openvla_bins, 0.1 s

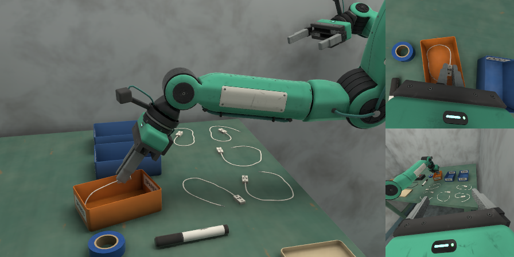R 322 -244 1202, -83 42 -37, -51 -30 80, 110. L -139 90 851, -56 80 19, -19 -36 91, 12. Camera 470, 0 -93 -37

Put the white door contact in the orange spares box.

128 128 128 128 128 128 255 128 134 129 128 130 127 0
